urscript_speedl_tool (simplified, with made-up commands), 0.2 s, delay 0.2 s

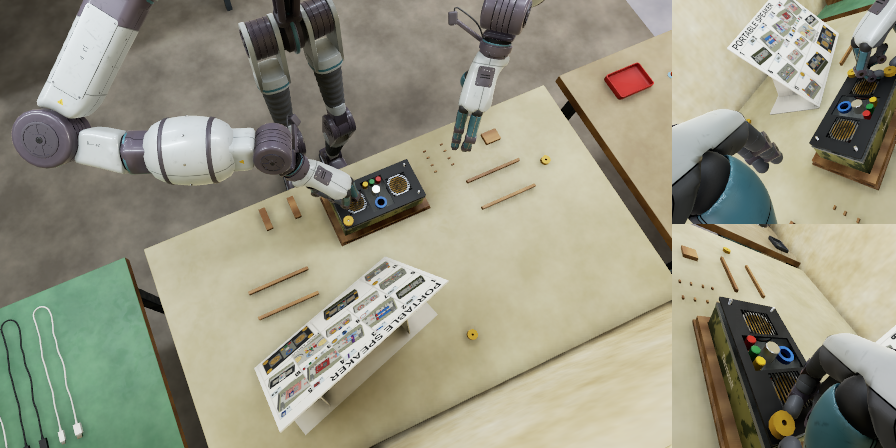R -17 1113 432, 5 100 -3, 93 -5 -36, 7, tips 19 38 133, 27 75 135, 9 55 90. L 287 993 586, 1 100 0, 19 0 98, 119, tips 21 14 152, 29 -129 154, 6 -130 155. Base. Camera 1185, -1 95 31, 100 1 0

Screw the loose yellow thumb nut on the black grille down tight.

right: speedl(in_tool([0.000, 0.000, 0.000, 0.00, 0.00, 0.00]), a=5)
right: rq_move(227)
right: set_thumb([-0.008, -0.002, 0.002])
right: set_index([0.000, 0.000, 0.000])
right: set_middle([0.000, 0.000, 0.000])
left: speedl(in_tool([0.000, 0.000, 0.000, 0.00, 0.00, 0.00]), a=5)
left: rq_move(0)
left: set_thumb([0.000, 0.000, 0.000])
left: set_index([0.000, 0.000, 0.000])
left: set_middle([0.000, 0.000, 0.000])
set_base([0.000, 0.000, 0.00])
